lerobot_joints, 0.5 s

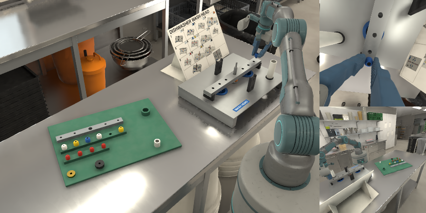R joints 31 61 45 5 70 38, 697 -375 150, 9 4 -99, 94 33 10, 20. Torso joints 278. Base. Camera -457 710 1041, 70 -32 -64, -42 -91 1
{"j1.pos": 30.9, "j2.pos": 60.8, "j3.pos": 45.4, "j4.pos": 4.8, "j5.pos": 70.0, "j6.pos": 38.4, "grip.pos": 22, "t1.pos": 277.6, "forward.pos": 0.0, "left.pos": 0.0, "turn_left.pos": 0.0}

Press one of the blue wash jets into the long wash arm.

{"j1.pos": 30.7, "j2.pos": 60.4, "j3.pos": 46.7, "j4.pos": 4.9, "j5.pos": 69.2, "j6.pos": 38.0, "grip.pos": 0, "t1.pos": 277.6, "forward.pos": 0.1, "left.pos": -0.1, "turn_left.pos": 0.0}
